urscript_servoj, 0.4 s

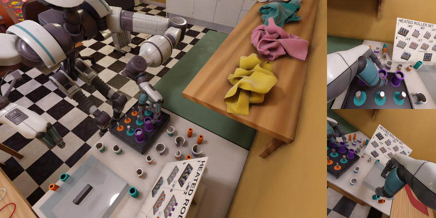R joints 73 125 -35 137 94 -42 34, 489 -456 243, 1 -1 -100, 100 0 1, 29, tips 21 24 153, 22 91 155, 9 55 92. L joints 115 31 -88 125 33 -71 125, 667 -152 115, 10 -63 -77, -99 -17 1, 22, tips 22 -27 153, 23 -84 155, 9 -56 79. Torso joints 290. Base. Camera 960 -480 722, -33 53 -78, 87 50 -3
servoj([1.2754, 2.1879, -0.6098, 2.3975, 1.6401, -0.7378, 0.5928]) # right
rq_move(194) # right
set_thumb([0.021, 0.024, 0.153]) # right
set_index([0.022, 0.091, 0.155]) # right
set_middle([0.009, 0.055, 0.092]) # right
servoj([2.0100, 0.5396, -1.5330, 2.1784, 0.5732, -1.2319, 2.1776]) # left
rq_move(207) # left
set_thumb([0.022, -0.027, 0.153]) # left
set_index([0.023, -0.084, 0.155]) # left
set_middle([0.009, -0.056, 0.079]) # left
set_torso([0.290])
set_base([0.000, 0.000, 0.0000])

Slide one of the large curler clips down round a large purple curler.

servoj([1.2734, 2.1863, -0.6114, 2.3966, 1.6375, -0.7367, 0.5936]) # right
rq_move(193) # right
set_thumb([0.022, 0.024, 0.153]) # right
set_index([0.022, 0.092, 0.154]) # right
set_middle([0.009, 0.055, 0.093]) # right
servoj([2.1602, 0.4294, -1.5550, 2.0083, 0.8357, -1.2563, 1.9057]) # left
rq_move(175) # left
set_thumb([0.022, -0.018, 0.153]) # left
set_index([0.022, -0.096, 0.154]) # left
set_middle([0.009, -0.053, 0.089]) # left
set_torso([0.291])
set_base([0.000, 0.000, -0.0002])
